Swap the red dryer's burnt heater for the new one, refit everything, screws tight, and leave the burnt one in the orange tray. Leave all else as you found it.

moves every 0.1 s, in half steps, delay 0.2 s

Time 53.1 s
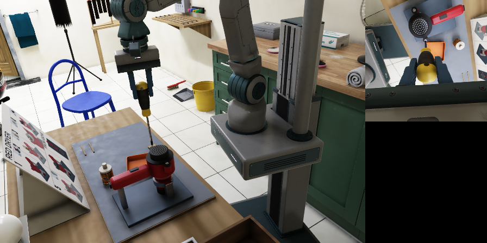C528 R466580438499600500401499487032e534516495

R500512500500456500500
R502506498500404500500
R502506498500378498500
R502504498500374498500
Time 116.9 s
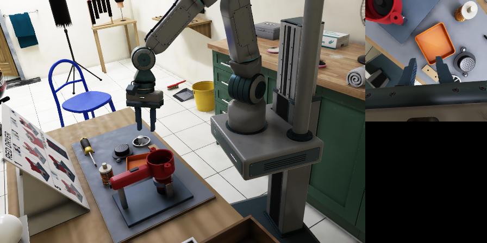C528 R460620459492598484402495520035e534515497

R535494411515468495500
R534494413515468495495
R531494420513470496500
R524494437509478498500
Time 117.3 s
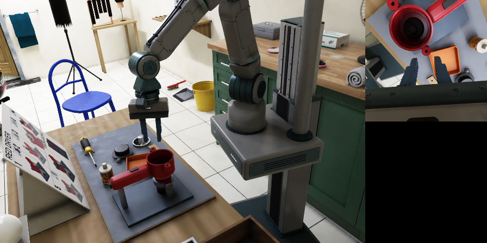C528 R468619440498600494400497497028e532517489

R516496458507486497500
R508498479
hold
hold
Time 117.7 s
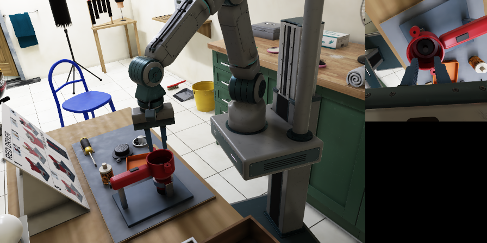C528 R473618428500600501402500482028e530519482

hold
R500524500500498500500
R502546502
R502560502
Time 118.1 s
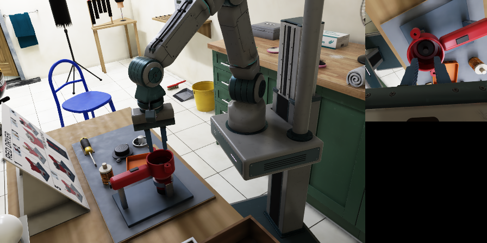C528 R472618428500600500402500482028e530520481

R500560500
R500554500
R500540500
R500522500
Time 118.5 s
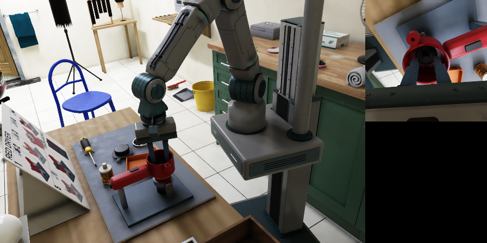C528 R473630428500600501402500481028e527522477

R500508500
R500502500
hold
R500500500500500500472
